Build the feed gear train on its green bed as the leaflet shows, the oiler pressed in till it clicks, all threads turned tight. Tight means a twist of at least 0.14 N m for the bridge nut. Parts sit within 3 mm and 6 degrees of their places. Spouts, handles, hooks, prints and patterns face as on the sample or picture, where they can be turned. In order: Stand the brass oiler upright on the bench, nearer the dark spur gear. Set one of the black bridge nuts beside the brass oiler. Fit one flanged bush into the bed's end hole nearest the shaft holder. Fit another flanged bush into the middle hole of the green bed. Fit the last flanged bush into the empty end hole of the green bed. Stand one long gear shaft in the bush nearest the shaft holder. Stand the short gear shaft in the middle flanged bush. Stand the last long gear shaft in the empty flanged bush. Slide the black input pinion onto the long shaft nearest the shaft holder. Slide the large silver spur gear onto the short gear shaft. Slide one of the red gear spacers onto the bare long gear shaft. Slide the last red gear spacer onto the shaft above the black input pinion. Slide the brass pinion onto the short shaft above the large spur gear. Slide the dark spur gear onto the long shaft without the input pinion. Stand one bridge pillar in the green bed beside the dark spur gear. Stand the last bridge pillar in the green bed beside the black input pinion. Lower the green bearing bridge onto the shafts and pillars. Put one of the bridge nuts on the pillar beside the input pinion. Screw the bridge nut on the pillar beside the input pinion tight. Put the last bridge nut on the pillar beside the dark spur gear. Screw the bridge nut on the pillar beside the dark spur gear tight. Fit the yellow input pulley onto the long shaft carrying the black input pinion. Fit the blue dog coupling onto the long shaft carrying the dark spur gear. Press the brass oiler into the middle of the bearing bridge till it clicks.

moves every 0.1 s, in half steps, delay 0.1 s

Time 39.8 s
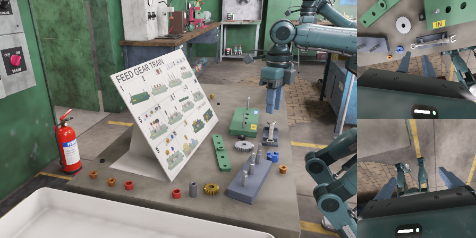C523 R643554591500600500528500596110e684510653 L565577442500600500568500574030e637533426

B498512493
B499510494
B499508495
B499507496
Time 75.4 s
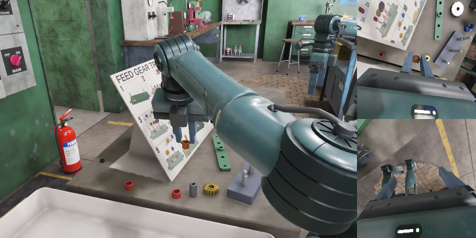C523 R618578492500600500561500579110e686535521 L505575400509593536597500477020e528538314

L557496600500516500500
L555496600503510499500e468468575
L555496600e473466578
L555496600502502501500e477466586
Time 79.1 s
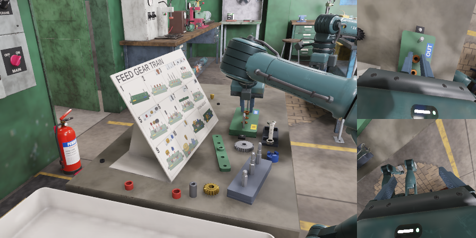C523 R618578492500600500561500579110e686535521 L560598498512592536594500467020e534534407

L500524500
L500524500
L500524500
L500528500
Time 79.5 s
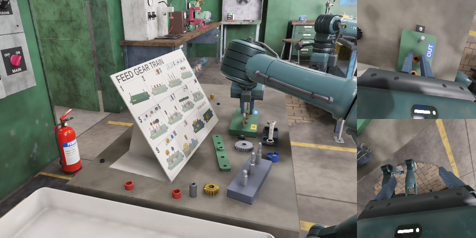C523 R618578492500600500561500579110e686535521 L560600498512592536594500467020e534534407

L500532500
L499502502500500500500
hold
hold
L499502502500500500500
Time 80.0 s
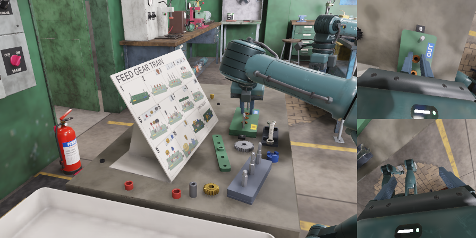C523 R618578492500600500561500579110e686535521 L560600498512592536594500467020e533534407

hold
hold
L500500500500500500510
L500498500500500500509
L499490497
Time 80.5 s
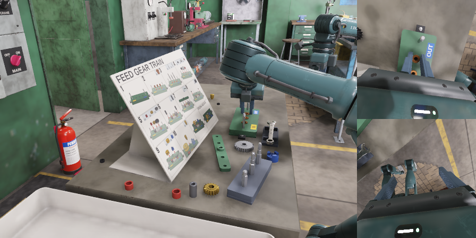C523 R618578492500600500561500579110e686535521 L560600498512593536594500467026e534534407

L499478491497498501500
L503470468495496502500
L506468444493494501500
L507470418493492501500
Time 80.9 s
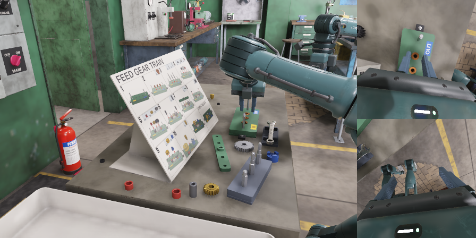C523 R618578492500600500561500579110e686535521 L561596495511593534595500468029e533531405

L508474404490490502500
L509476397488488503500
L510478395488488503500
L506480394488488502500
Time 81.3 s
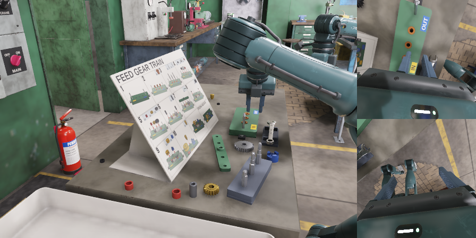C523 R618578492500600500561500579110e686535521 L562589473506596528597501476029e528519390

L500480393487488501500e491462433
L494480395484486502500
L487480397484486502500
L478480397484486502500
